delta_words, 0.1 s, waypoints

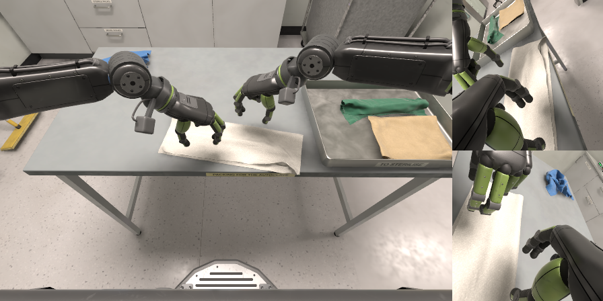R 73 431 418, -1 100 1, -87 -1 49, 55, tips 15 12 124, 24 82 125, 6 82 125, -10 40 66, -21 39 60. L -63 434 333, 0 100 0, -98 0 -20, 56, tips 15 -11 124, 24 -82 125, 6 -82 125, -10 -40 66, -21 -39 60. Base. Head 0 55. Camera 1328, 0 82 57, 100 0 0

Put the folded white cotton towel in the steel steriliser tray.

R left 24 down 13 away 11 ccw 9 open 1t500499500i500500500r500500499l500500500 L right 35 down 14 cw 12 tipright 1 open 1t500501500i500499500m500500500r500500500l499499499 B500500500 E500497
